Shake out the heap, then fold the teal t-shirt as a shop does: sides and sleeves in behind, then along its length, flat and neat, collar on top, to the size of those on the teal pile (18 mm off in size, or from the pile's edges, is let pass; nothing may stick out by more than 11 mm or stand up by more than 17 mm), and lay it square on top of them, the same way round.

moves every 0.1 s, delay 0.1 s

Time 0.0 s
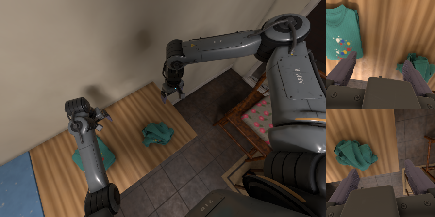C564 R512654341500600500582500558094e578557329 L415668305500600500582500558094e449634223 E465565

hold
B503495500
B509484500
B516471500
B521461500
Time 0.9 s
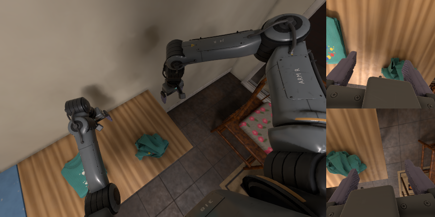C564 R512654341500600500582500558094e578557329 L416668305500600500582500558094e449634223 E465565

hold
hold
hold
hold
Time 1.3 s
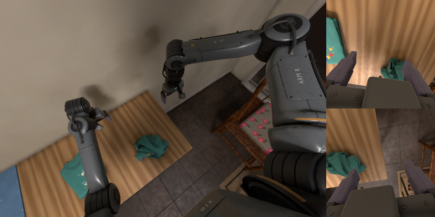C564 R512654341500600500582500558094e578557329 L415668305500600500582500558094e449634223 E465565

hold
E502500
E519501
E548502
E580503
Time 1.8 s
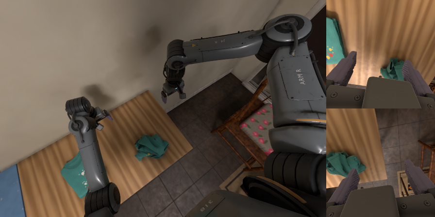C565 R516654341500600500584500554094e582557326 L419668308500600500584500554094e448634225 E467565

E602504
E606504
E590503
E558502
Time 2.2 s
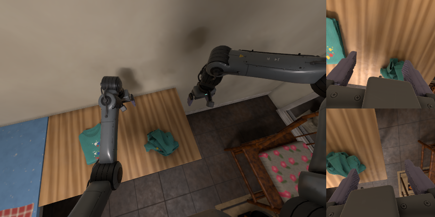C565 R558654325500600500599500515094e613557285 L456667336500600500599500515094e449634248 E492566

hold
hold
hold
hold
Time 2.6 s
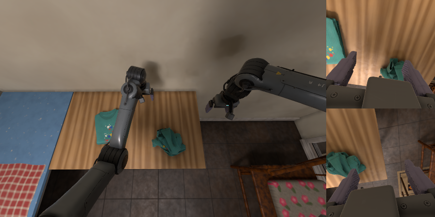C566 R571654316500600500600500501094e619557268 L471667341500600500600500500094e452633255 E500566

hold
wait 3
Le505499500
hold
Le506498501
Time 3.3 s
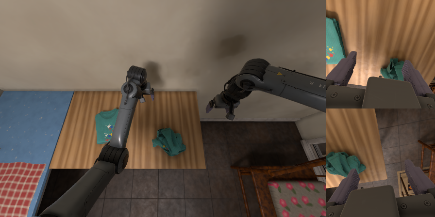C566 R571654316500600500600500500094e619557268 L471667341500600500600500500094e453633255 E500566

hold
R497501498 L497500497e506499499
R487507491 L484500485e505508488
R476513485 L472501473e500517476
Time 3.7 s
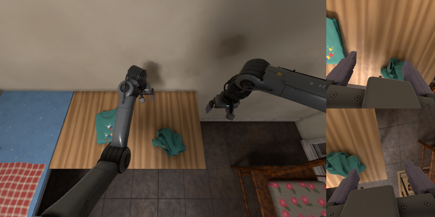C566 R570654315500600500600500500094e618558268 L470667340500600500600500500094e455634253 E500566

R472516481 L475502475e497515478
R475513484 L489500489
R486507492
R496502498
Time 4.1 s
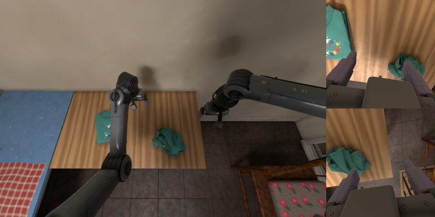C566 R559660308500600500600500500094e615561272 L462667332500600500600500500094e455638247 E500566

hold
hold
hold
L499499501
L498497503502498502500
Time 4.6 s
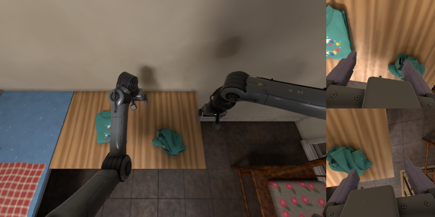C566 R559660308500600500600500500094e615561272 L462667332500600500600500500094e455638247 E500566

L497495506504496504500
L496493508505494505500
L495490510507493506500
L495489511509491507500
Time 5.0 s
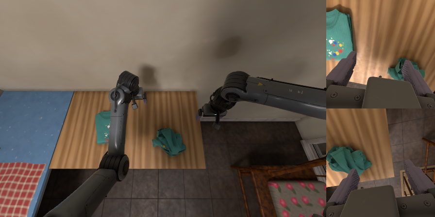C566 R559660308500600500600500500094e615561272 L460665335493600506600506508094e450638249 E500566

L494488512510490508500
L494486514512489508500e480497507
L496485515515489508500e477496507
L498485515518490508500e471496507
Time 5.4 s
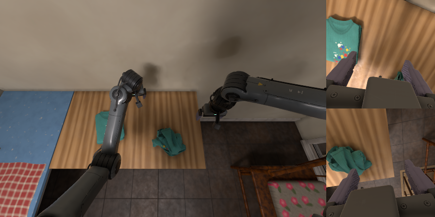C566 R559660308500600500600500500094e615561272 L458659341479595521595515525094e440637251 E500566

L499484517520492507500e467493509
L502482519522497505500e463489510
L506481520523503503500e459484511
L509482519522509502500e456479513
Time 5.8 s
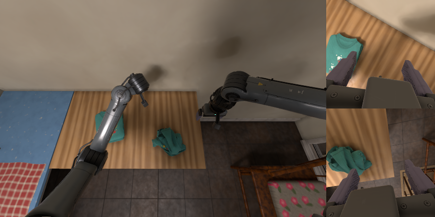C566 R559660308500600500600500500094e615561272 L458651349467581548591514538094e423632256 E500566

L511485516519515501500e454473513
L510491510514519500500e453468512
L506500501508522500500e453464509
L499511490501522501500e454463504
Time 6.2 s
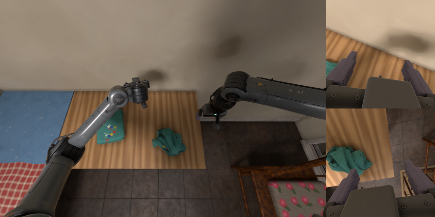C566 R559660308500600500600500500094e615561272 L463646354481565574598508518094e402618261 E500566

L488522479494520501500e456461499
L476529470489516501500e458460495
L464533461484512501500e460461490
L456534453480508501500e465462487
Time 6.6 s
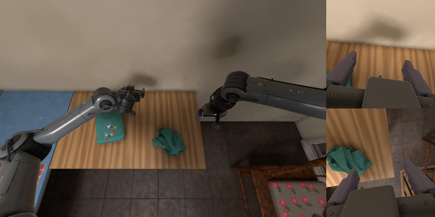C566 R559660308500600500600500500094e615561272 L455657343499572569599510490094e383601259 E500566

L451532448478504501500e468465484
L449528443477500501500e472468482
L449523440477497500500e475471479
L453517440478495499500e478475477
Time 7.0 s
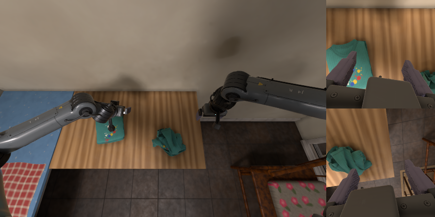C566 R559660308500600500600500500094e615561272 L433670319501591542599507484094e370586250 E500566

L460512442479494499500e483479480
L467508447481493499500e487485482
L473505454484493499500e489488483
L480502462487494499500e492489487
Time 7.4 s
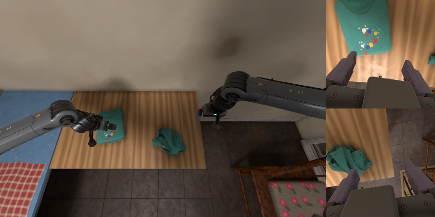C566 R559660308500600500600500500094e615561272 L416675294500599513600501494094e363579241 E500566

L486501471490495500500e494494490
L491500481494497500500e496495493
L496500490497499500500e498496497
hold
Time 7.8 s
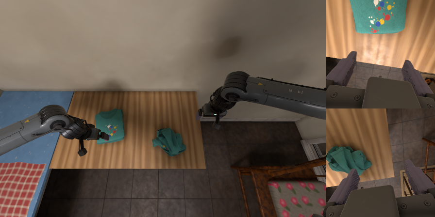C566 R559660308500600500600500500094e615561272 L410676282500600501600500500094e361576237 E500566

hold
hold
R489506497500493500466
R479512494500485500500
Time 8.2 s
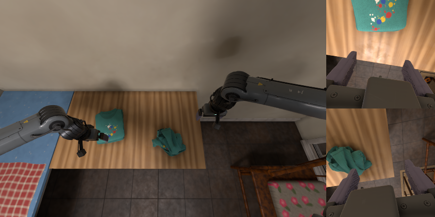C566 R557661307500600500600500505094e613561273 L410676282500600500600500500094e361576237 E500566

R476514493500483500500
R476513494500483500500
R476513493500483500500
R476514493500484500500e481505512
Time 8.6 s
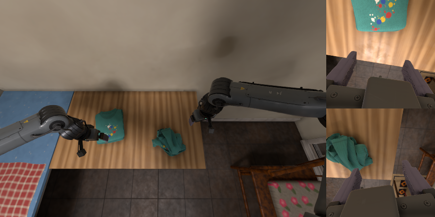C566 R546667304500600500595500531070e605564278 L410676282500600500600500500094e361576238 E500566

R476514493500484500500e479505512
R476513494500483500500e479505512
R477513494500483501500e480506511
R476513493500483501500
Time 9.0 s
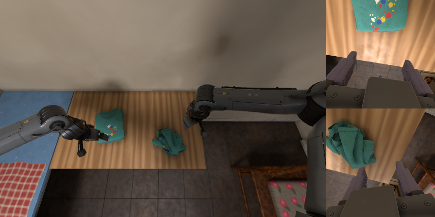C566 R535674301500600500584500554060e596567283 L410676282500600500600500500094e361576238 E500566

R476513493500483500500
R476514494500484500500
R477514494500484500500
R477513493500483500500
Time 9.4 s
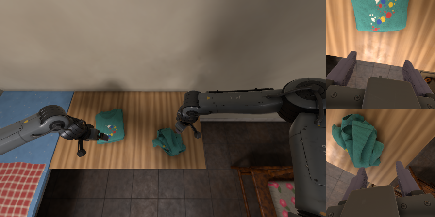C566 R525680298500600500567500574060e586571287 L410676282500600500600500500094e361576237 E500566

R476513493500483500500
R476513493501484500500e475506505
R476513493500484500500e474506504
R476513494500483500500e474507503
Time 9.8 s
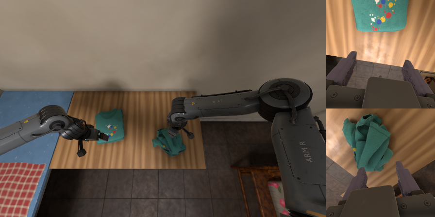C566 R514686295500600500546500589060e574574289 L410676282500600500600500500094e361576238 E500566

R476514494500483501500e475508502
R478513493500485500500e476507501
R486507496500491500500e483502501
Re496501500
